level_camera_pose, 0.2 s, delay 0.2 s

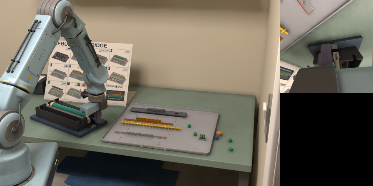R -184 702 1461, 0 100 1, -60 0 -80, 0. Base. Camera 1529, -1 37 93, 100 2 0
R454675615500600501440500420000 B500500500

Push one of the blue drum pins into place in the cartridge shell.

R452675617
